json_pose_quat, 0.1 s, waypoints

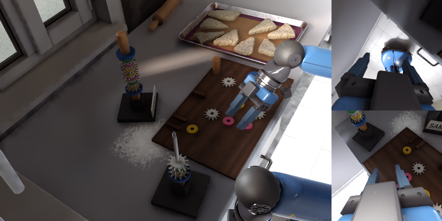R 510 -86 104, 56 36 -74, 53 -84 0, 48. L 488 257 82, 0 0 -100, 0 -100 0, 94. Base. Camera 550 561 818, 17 -67 -72, -98 -14 -10
{"right": {"position": [0.510, -0.086, 0.104], "rotation": [0.100, -0.897, -0.260, -0.344], "gripper": 0.048}, "left": {"position": [0.488, 0.257, 0.082], "rotation": [0.000, 1.000, 0.000, 0.000], "gripper": 0.094}, "base": [0.000, 0.000, 0.000]}

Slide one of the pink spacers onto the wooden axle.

{"right": {"position": [0.488, -0.121, 0.081], "rotation": [0.098, -0.897, -0.259, -0.344]}}
